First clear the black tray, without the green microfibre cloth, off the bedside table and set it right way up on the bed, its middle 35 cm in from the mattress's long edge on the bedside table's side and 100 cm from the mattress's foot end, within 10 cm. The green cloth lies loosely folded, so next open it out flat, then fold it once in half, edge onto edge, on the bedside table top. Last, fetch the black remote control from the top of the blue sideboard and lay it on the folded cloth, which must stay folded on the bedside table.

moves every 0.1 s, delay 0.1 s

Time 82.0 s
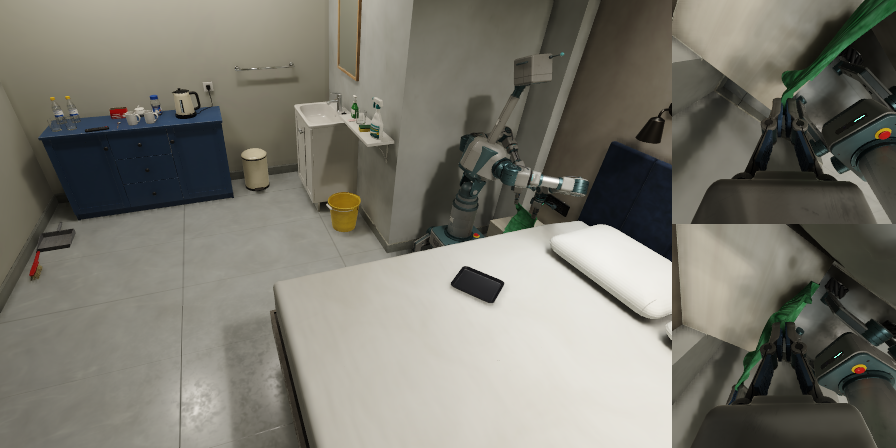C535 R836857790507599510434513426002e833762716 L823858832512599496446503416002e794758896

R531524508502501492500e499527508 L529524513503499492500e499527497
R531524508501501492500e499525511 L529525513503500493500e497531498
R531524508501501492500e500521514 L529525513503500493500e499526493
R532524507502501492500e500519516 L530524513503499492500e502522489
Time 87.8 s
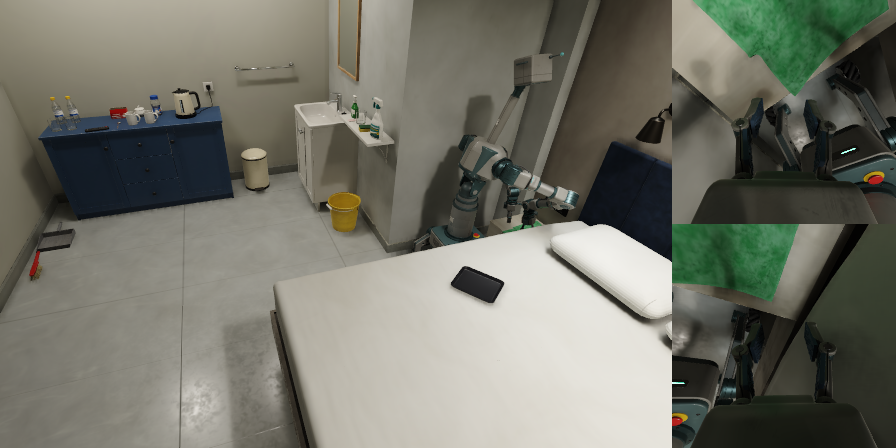C535 R824883776517598486568478430053e830782720 L809883819510599496465500406053e790788890

R498498499499499500500
hold
L500499500
hold
hold
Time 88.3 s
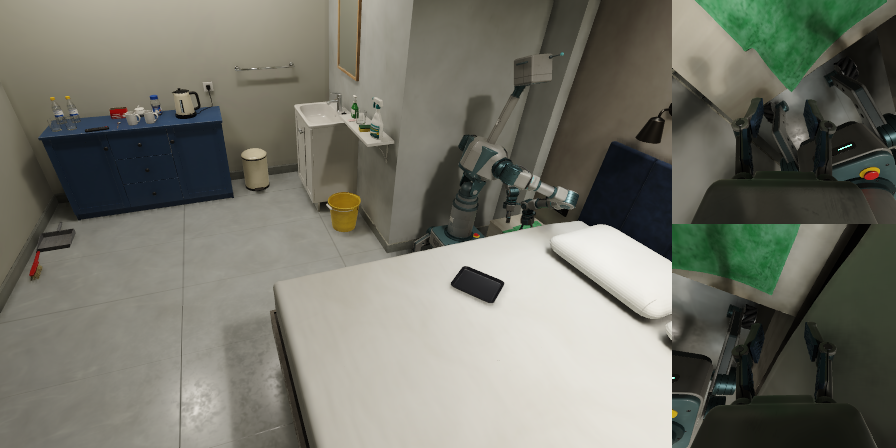C535 R823883775517597485570478432053e830782720 L808883819510599496466500406053e790788890

R500499501
L500499500
R500499500
hold
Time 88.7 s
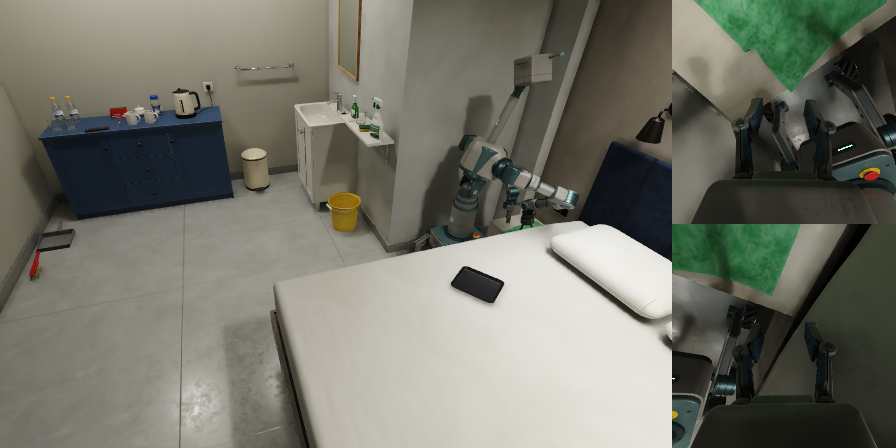C535 R824883775517597485570478432053e830782720 L808883819509599496466500406053e790788890

hold
hold
R501505502502498501500 L499505499499499498500
R503512505504497502500 L498513497499498497500
R505519506506496503500 L497519496499497497500
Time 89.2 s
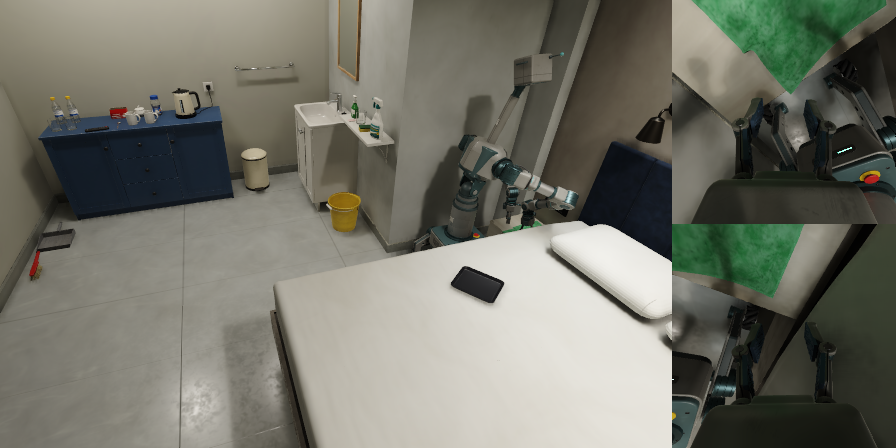C535 R824886776516598488571481433053e829783720 L808886818512599496467500406053e789791889

R506522508508496504500 L498522496499496496500
R506523508509496504500 L497524495499496496500
R507523508509495503503e491517494 L497524495499496496503e494519490
R505523506507496503503e491518497 L498523496499496496500e494517490
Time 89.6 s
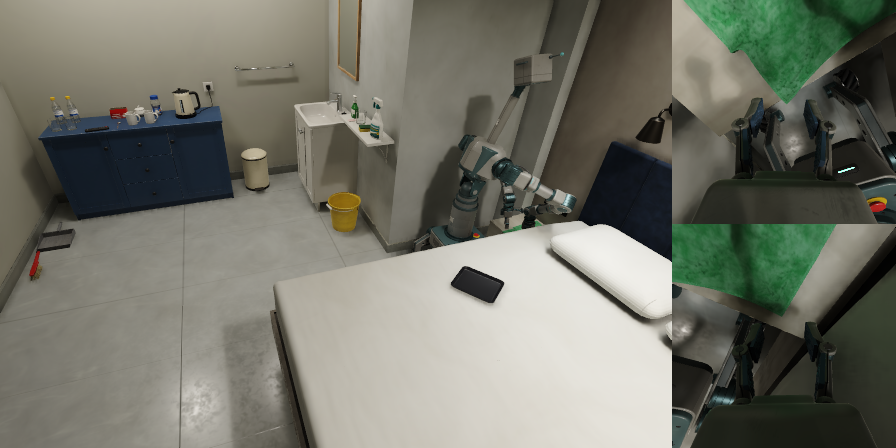C535 R828897780510599501577493436054e827789718 L807897816517598495473500404053e786799885

R503521504505497502500 L499522498499498497500e493516492
R502517503503498501500 L499518499499499498500e494512493
R500513501501499500490 L499513500500499499493
L499505500
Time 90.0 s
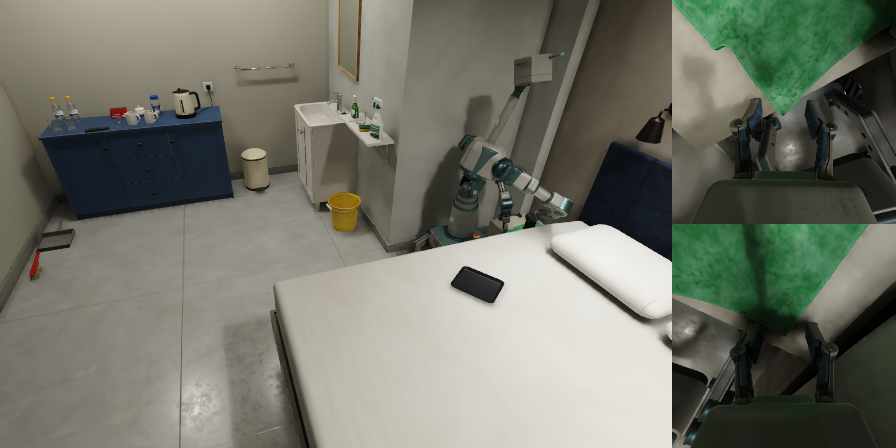C535 R829905781509599507579497438055e825794720 L807905815520598495476500403056e784805882

hold
R498501497500500501500
R498501497500500501492 L500500499499500500491
L500499499
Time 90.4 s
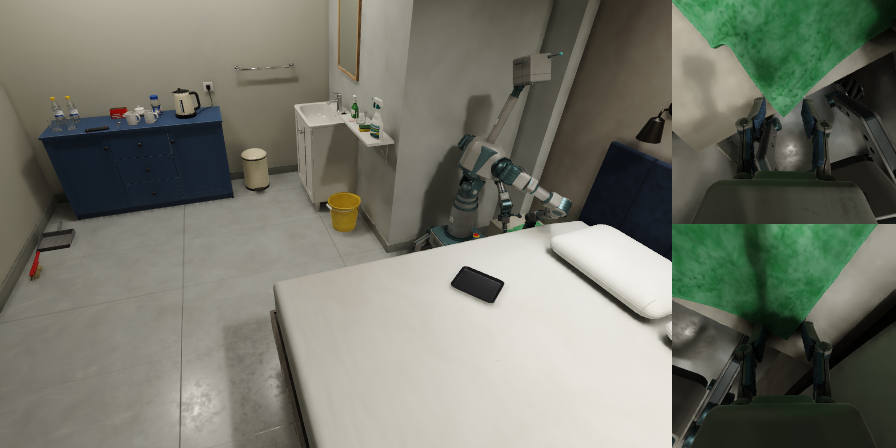C535 R829905782508599507579498439039e824794720 L807905816520598496476501403041e784805882

R499500496
hold
hold
hold
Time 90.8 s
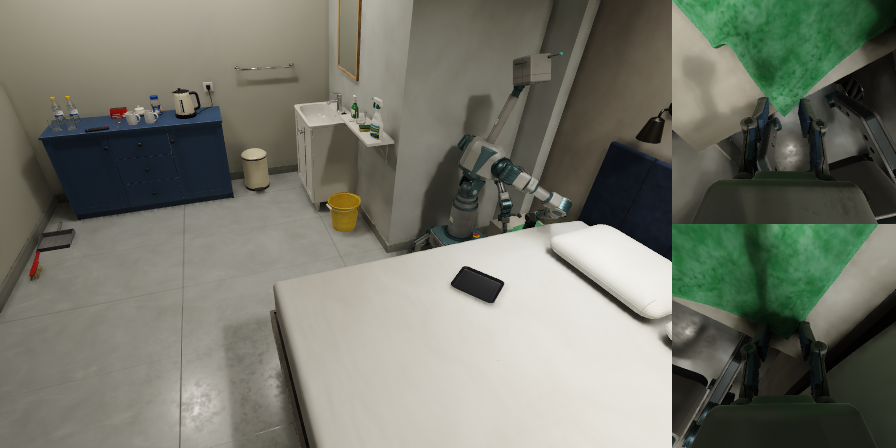C535 R829905782508599507579498439038e825794720 L806905815520598495476500403038e784805882

R499500496500501500492 L500499499499500500491
hold
R499499496 L499499498
hold
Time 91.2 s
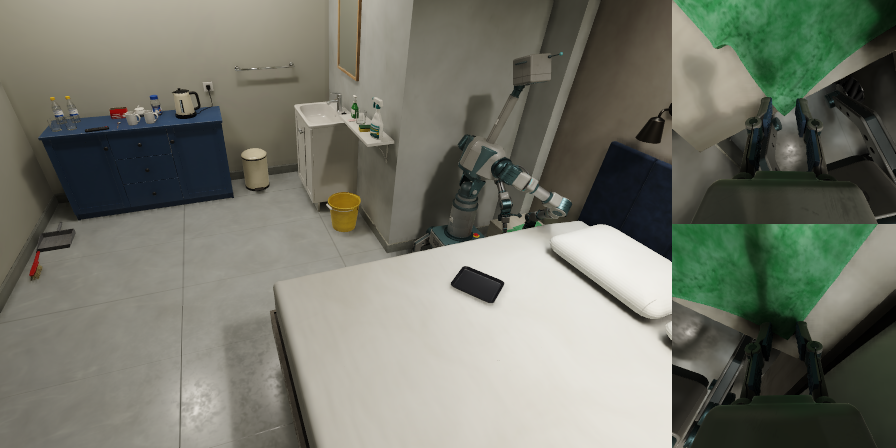C535 R829905782508599507578498438030e824794720 L807905815520598495476500403030e784805882

R499500496499500500491 L499500498500500500490
R500500496
hold
hold
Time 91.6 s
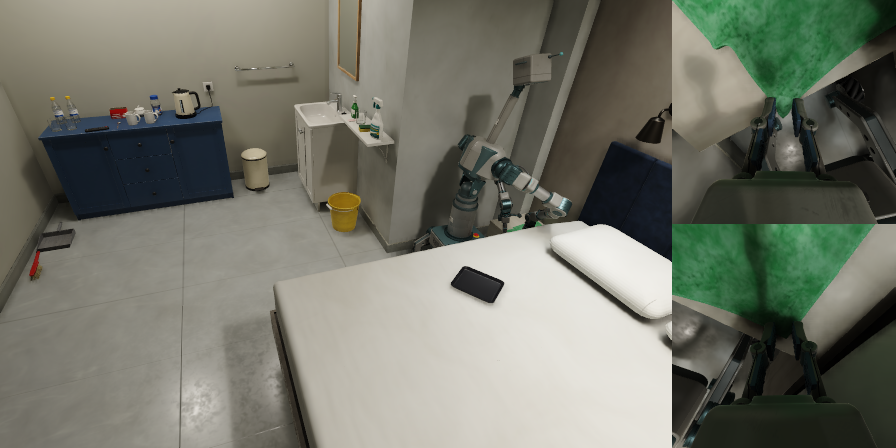C535 R829905781508599507579498438021e825794720 L807905815521598496476501403021e784805882

R499500497500500500492 L499500498499500500490
L499500498499500500490
hold
hold
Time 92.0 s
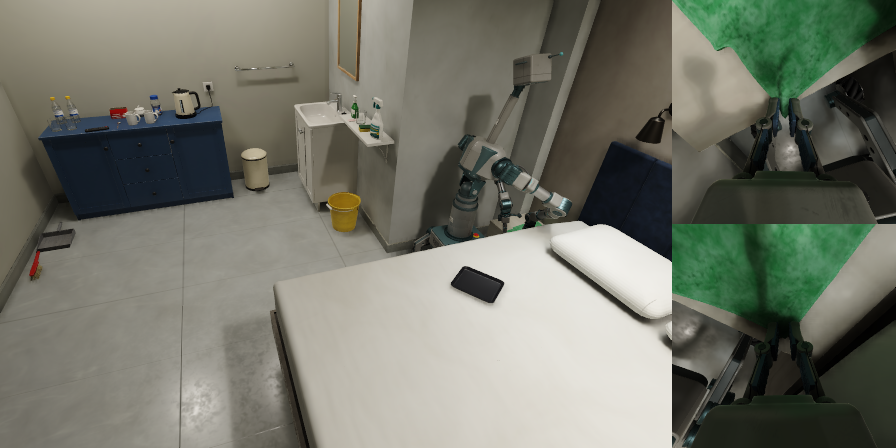C535 R829905782508599507579498438013e824794720 L807905815521598495476501403011e784805882

R499500497500500500487 L499500499499500500494
L499500499499500500494
R499501497 L500500499
hold
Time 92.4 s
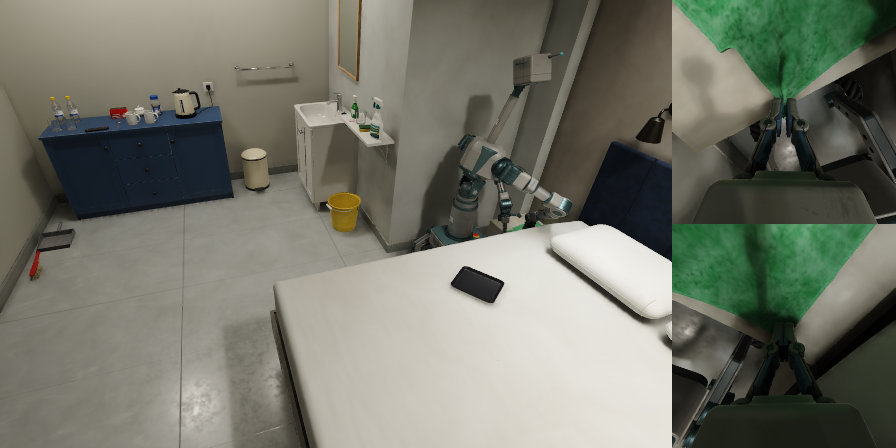C535 R829905782509599507579498438000e824794720 L806905815521598495476500403004e784805883

hold
hold
R499498496500500501517
R499495496499500501540
R499494496499499501540
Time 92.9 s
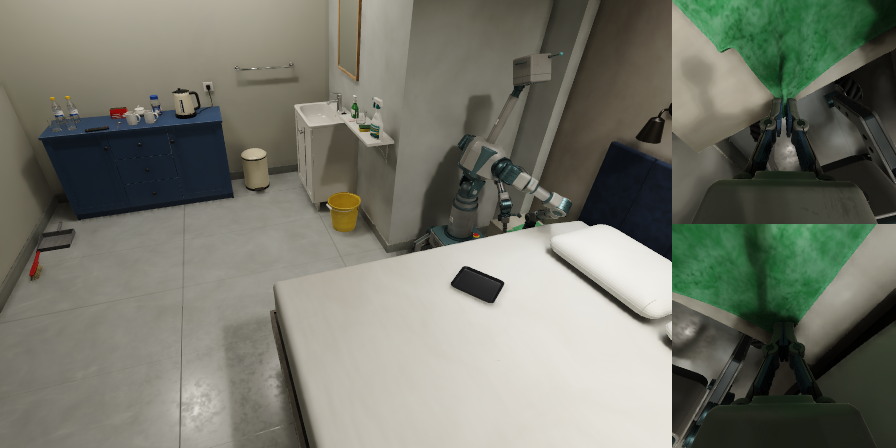C535 R828904781508599507579498439002e825794719 L806905815521598495476500403004e784805883

R498495499500498502540
R497498497499497502531 L500500500500500500500
R497500496499496502500
R498502496499496503500
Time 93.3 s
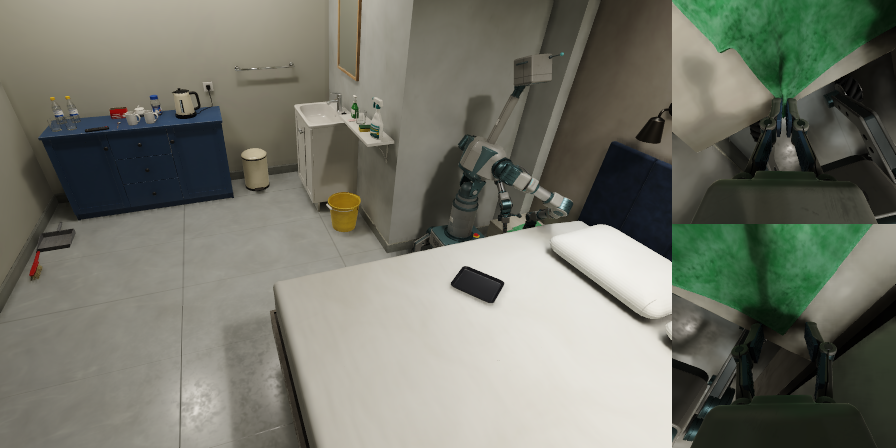C535 R828904781506600506580499440058e825793719 L806905815520598495476500403004e784805882

R499504497500497502500
R500506498
R500508498
hold
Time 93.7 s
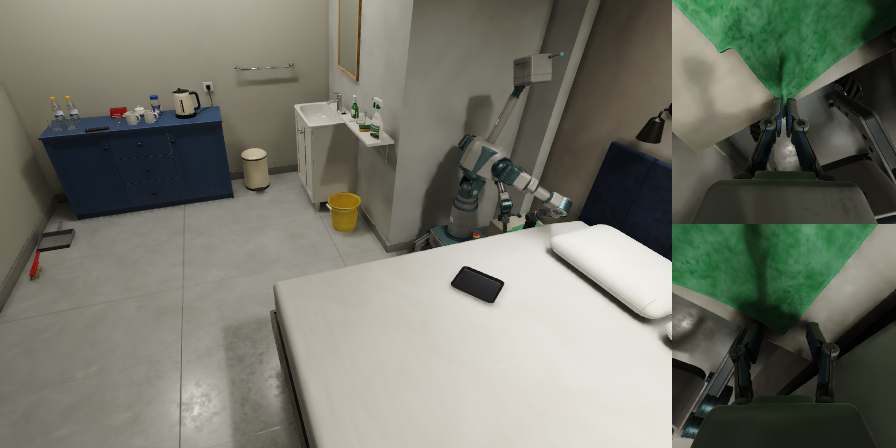C535 R828905780505600503581498441058e825794721 L806905815520598495476500403004e784805882

hold
hold
hold
hold
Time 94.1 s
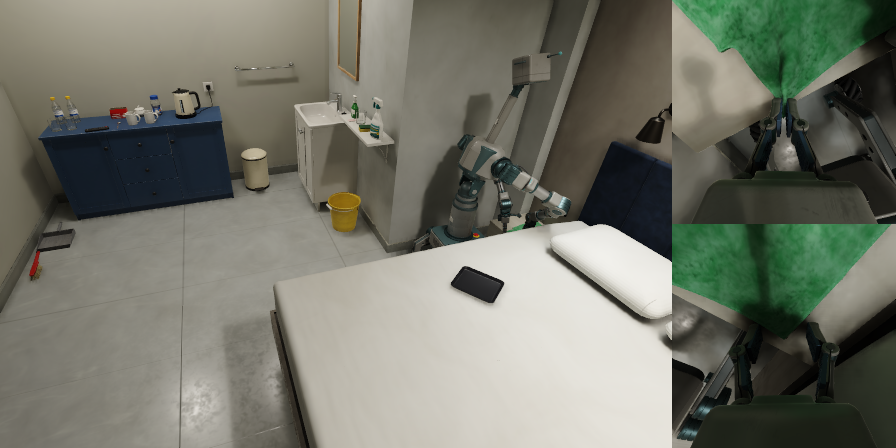C535 R828906782505600506582499443058e825794721 L806905815521598494476499403003e783805882

Re506493508
Re512486517
R502502493e513483520
R501501493e511483522
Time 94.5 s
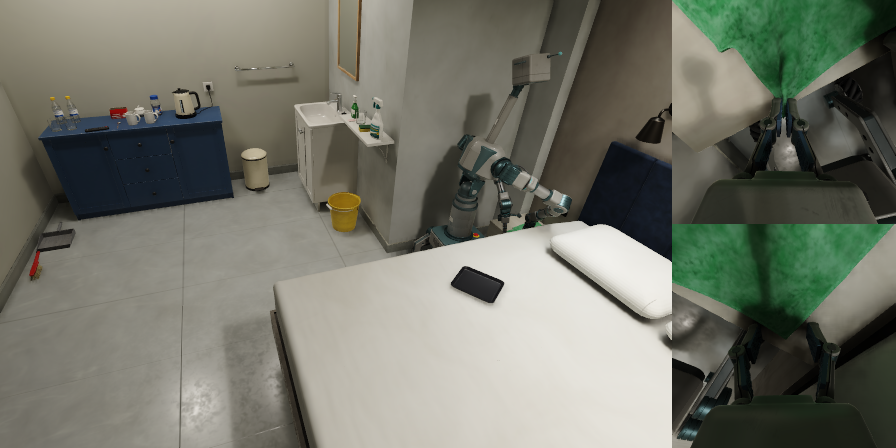C535 R827906782504600506581500442059e829789727 L806905815520598495476500403004e784805882

Re509483524
R501501492e507487521
Re503493511
R501501493
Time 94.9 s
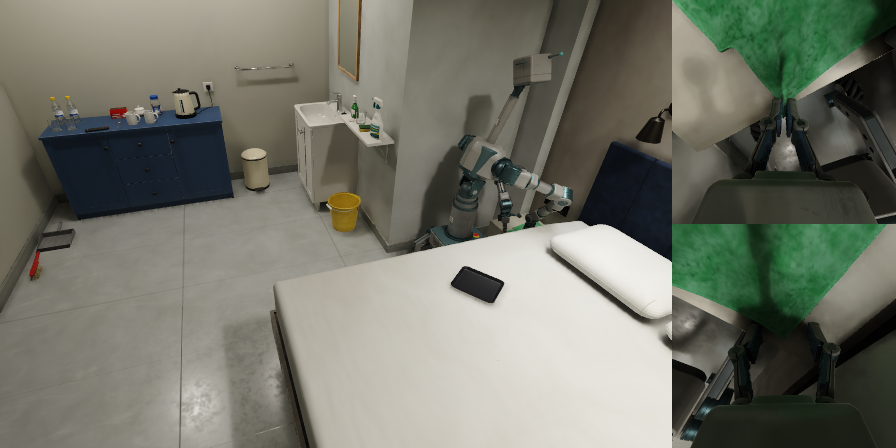C535 R827906782504600506581500441059e832784734 L806905815520598495476500403004e784805882

R501501493499498500500
hold
hold
R500500494500497500490
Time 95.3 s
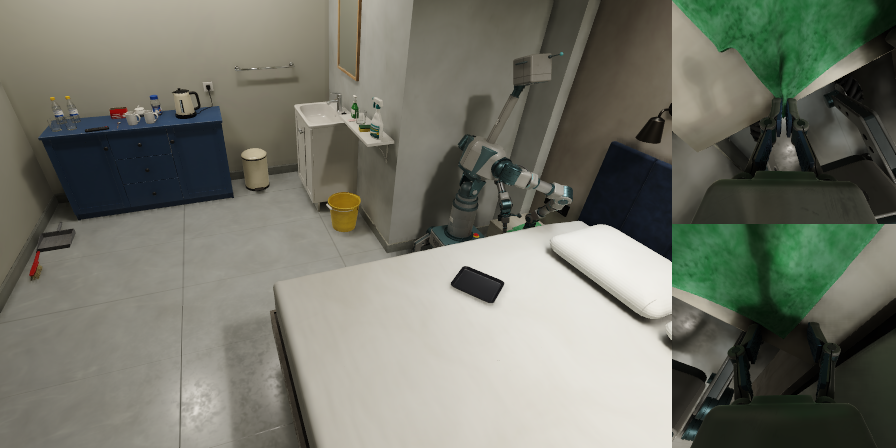C535 R827906782504600506580500441059e832784735 L806905815520598495476500403004e784805882

R500499494500497500481e499502494
Re498504491
R501500494500498500483
R501500494e498504492
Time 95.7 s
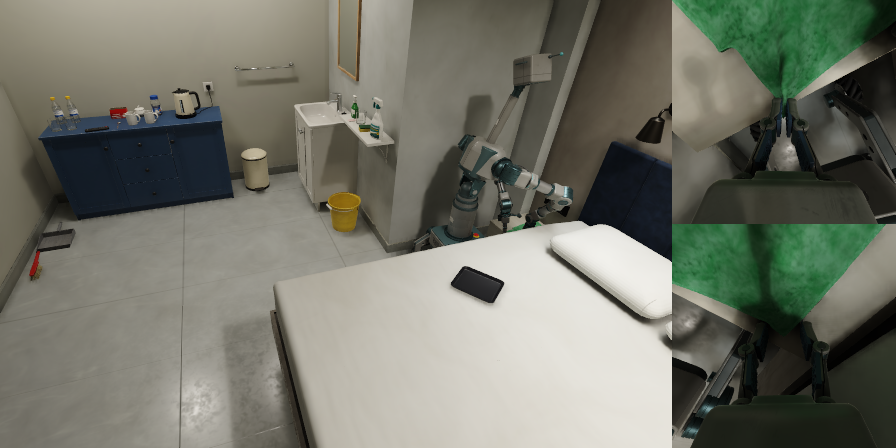C535 R827906782504600506581500441040e831785733 L806905815520598495476500403004e784805882

R502500494e497505491
Re498503494
R501500495500498500490
hold
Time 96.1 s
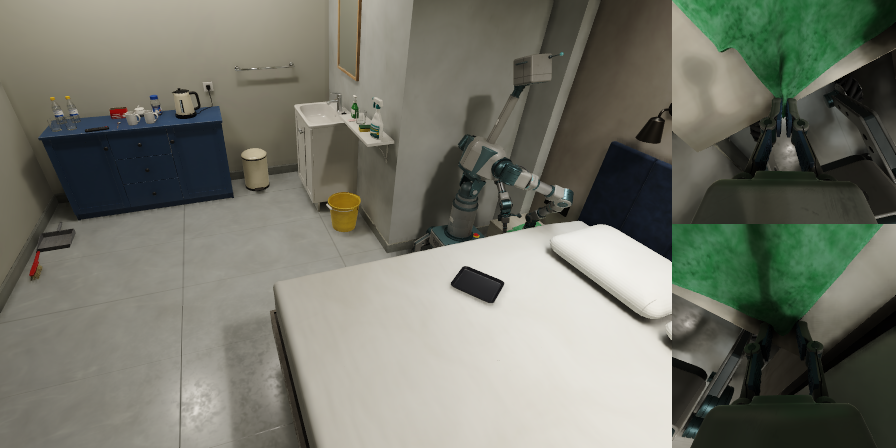C535 R827906781504600505581500441029e831786731 L806905815520598495476500403004e784805883

Re498504493
hold
R500500496501498500490
hold
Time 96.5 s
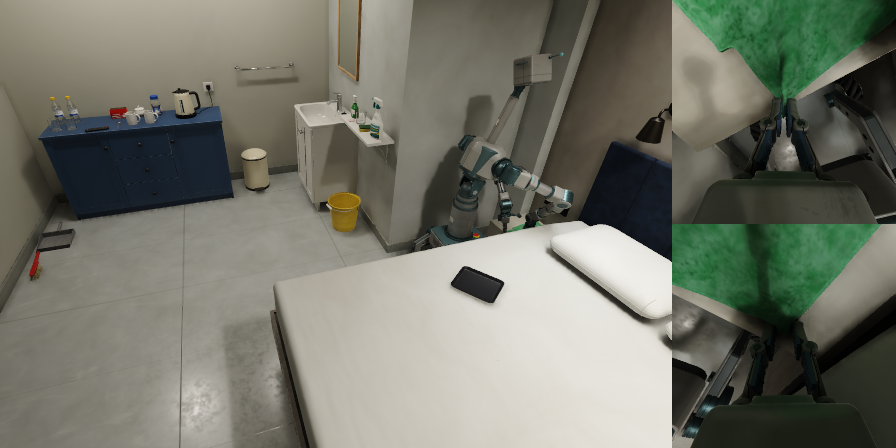C535 R827906781504600504580499441020e830787729 L806905815520598495476500403004e784805883

Re497503493
hold
hold
hold
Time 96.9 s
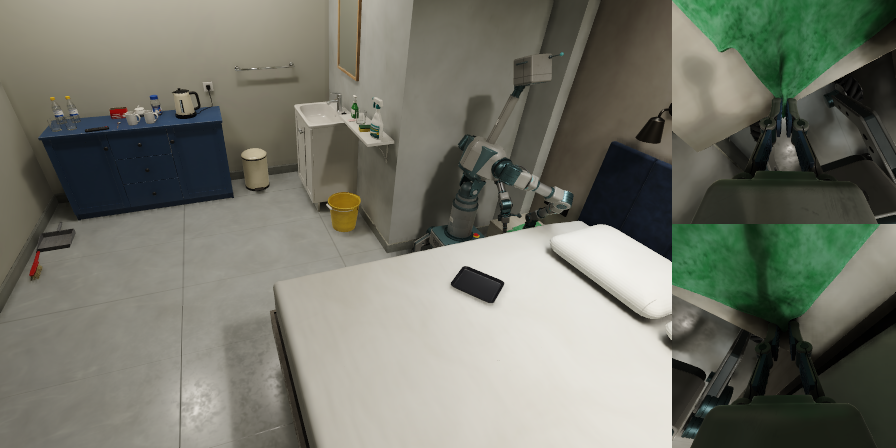C535 R827906781504600504580499441012e829788728 L806905815520598495476500403004e784805883

hold
hold
hold
R500500497
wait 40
R500500497502497500494
R500501497502497500494
R500501497502498501494e497505492
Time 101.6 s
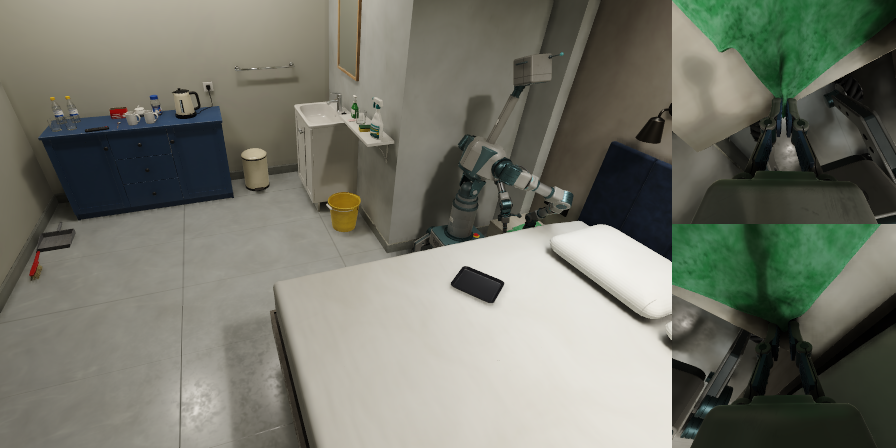C535 R827906781505600503581498441004e829788729 L806905815520598495476500403004e784805883

hold
hold
hold
R503491500503498499500e498499490 L504491502
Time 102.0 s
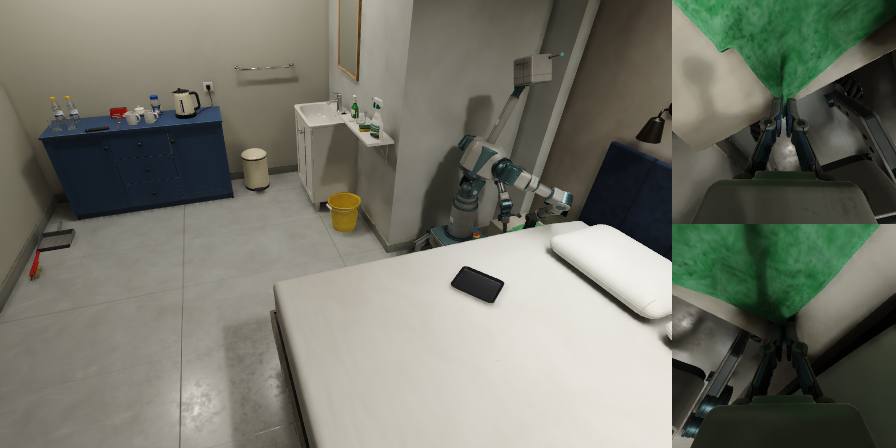C535 R827906781504600503580499441004e829789727 L806905815520598495476500403004e784805883

R507481503503498498500e497497482 L508481504501499499500
R510471506503499497500e497495479 L512471507501499498500
R511466508503500497500e500490483 L513467508501499498500
R514465510502501496500 L516467510502499498500
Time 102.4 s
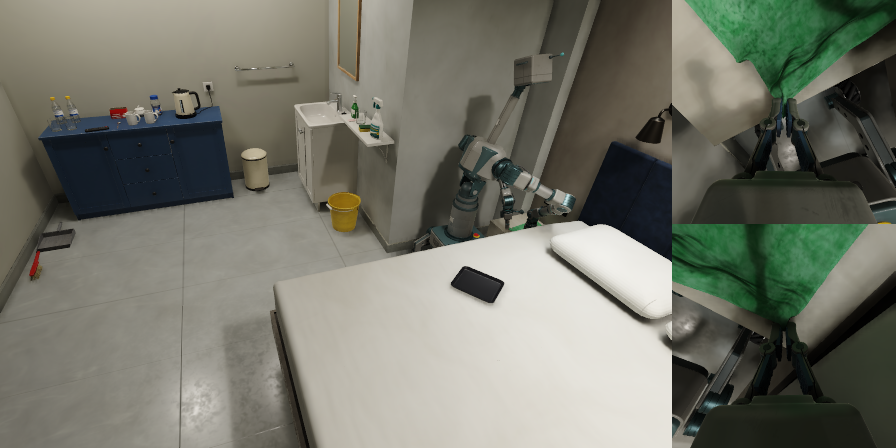C535 R832895783509599507580497440004e828786719 L811895818523597496477502403004e786798887

R517467511502501496500 L518468511502498498500
R520471512502501496500 L521471512502498498500e508479507
R522475512501501495500 L525474513502498498500e508479506
R525479513501502495500 L528478514502499498500e506482504
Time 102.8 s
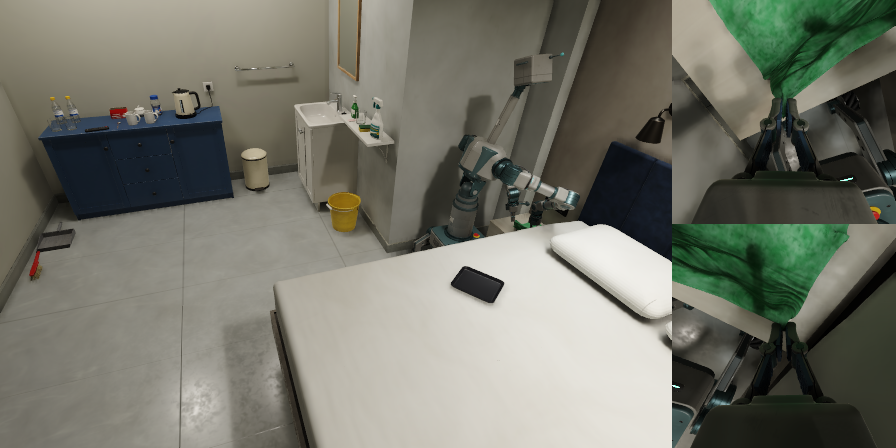C535 R841883787515598509579493439004e830780718 L821883823526597500480505402004e790789891

R527481515502502495500 L530482515502499498500e505485503
R528486514501502495500 L531486515501498498500e505488501
R530491514501502495500 L532491516502498497500e504492499
R531497515502502495500 L534497516502498497500e504496495
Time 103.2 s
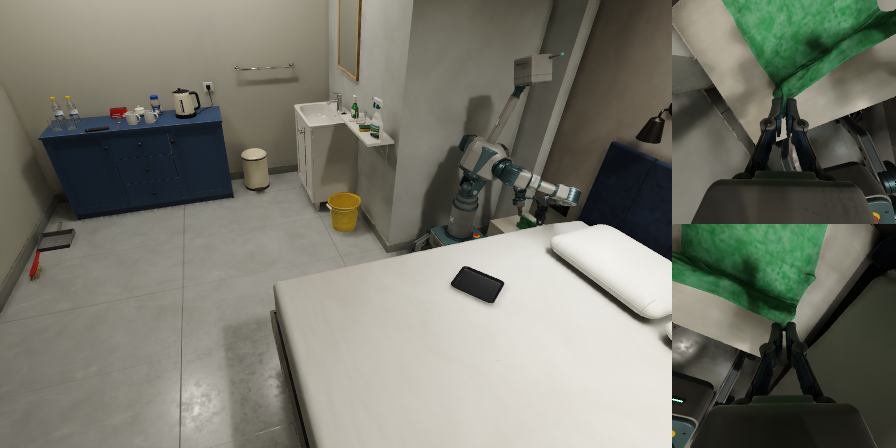C535 R853877794523597510576489436004e832777723 L835877829528596503482509402004e791783892

R530503515502502495500 L533503515502498497500
R528510514501501495500 L532508515502499497500
R527514513501501494500 L530513515502499498500
R526516513502502494500 L529516514502498497500
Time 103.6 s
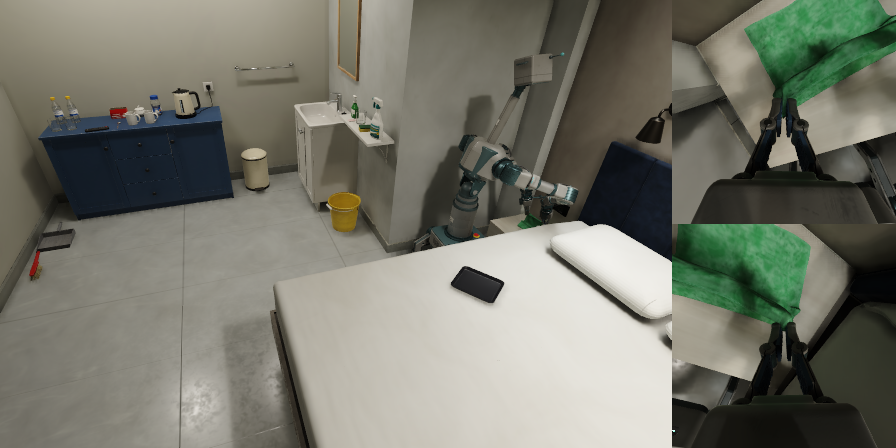C535 R867881800530595512574485434004e832781731 L850881836531595507485512402004e793785888

R524517512502502495500e497516525 L527516513e503512482
R522518510501501496500 L523517512501499498500e502513480
R520518510501501496500 L521517511501499497500e501515479
R516518509501501496500 L518518509501499497500
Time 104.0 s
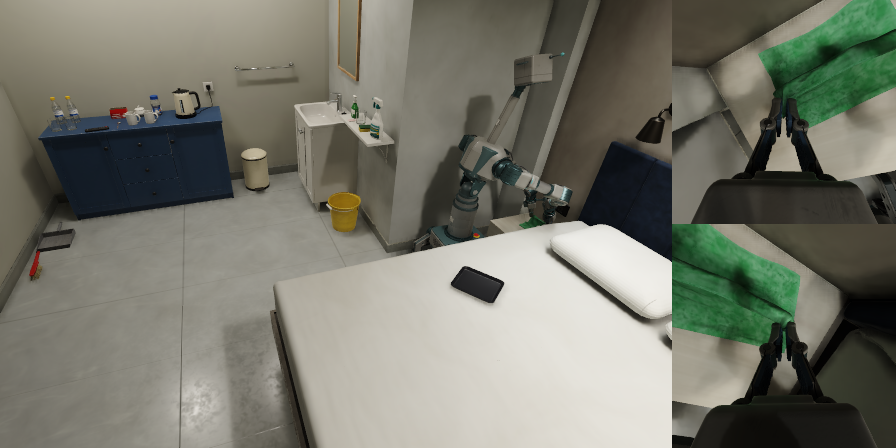C535 R877890805535593513571482432004e830788741 L861889841533594509487514402004e794790880

R514518507501501497500 L516518508501499498500
R512517506501500497500 L513517507501499499500
R510516505 L511516506501500498500
R509515505500501498500 L509515505501500498500
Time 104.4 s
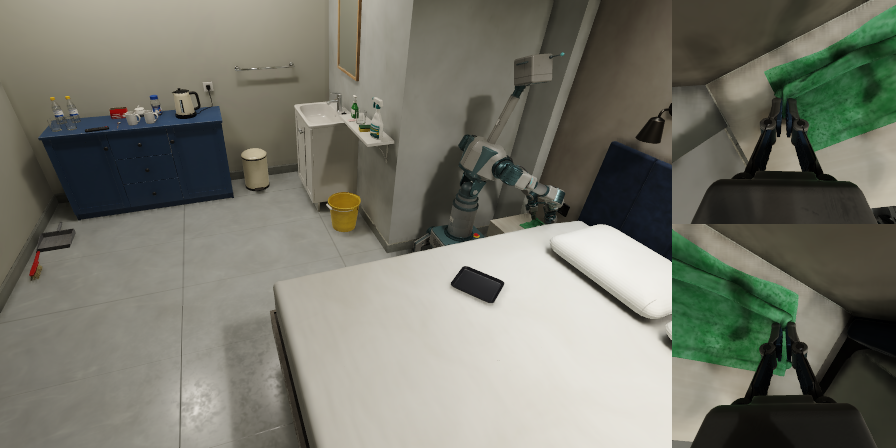C535 R883898808538591514570481431004e827795750 L868898844535593510488515402004e793797871

R507513504500501498500 L507512504
R502506502 L503506502
R499500500
hold
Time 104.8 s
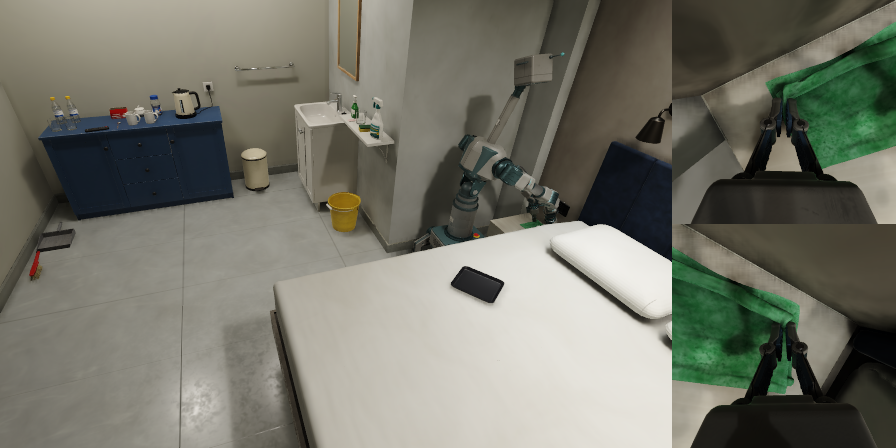C535 R885902809540591513569480431004e823799755 L870902845535593511489516402004e792801864

hold
hold
R498498499
L497497500
R497498498 L496497500
